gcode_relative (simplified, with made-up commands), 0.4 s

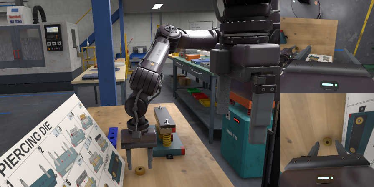R 492 106 28, 0 0 -100, 100 0 0, 54. L 337 409 297, 0 -1 -100, 3 100 -1, 110. Base. Camera 508 730 431, -4 -97 -25, -100 5 -4

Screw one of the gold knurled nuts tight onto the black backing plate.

T1 G91 G1 X0.7 Y1.1 Z-11.6 A0.4 B0.0 C0.0 S13.8
